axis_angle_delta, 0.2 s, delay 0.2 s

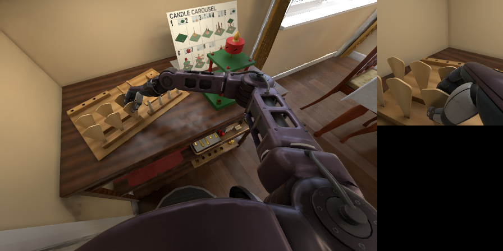R 492 134 101, -39 59 -71, 78 61 8, 18, tips 13 24 104, 18 54 105, 4 55 105, -11 53 103, -23 56 92. Base. Camera 120 -17 484, 53 -12 -84, -22 -98 0

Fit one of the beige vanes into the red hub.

position: 0.0 0.0 -0.7; rotation: -0.14 -0.99 -0.08 0.1; gripper: 0.8; thumb: 0.0 0.4 0.0; index: 0.0 -0.6 0.0; middle: 0.0 -0.7 0.0; ring: 0.0 -0.9 -0.1; little: 0.0 -0.9 0.0
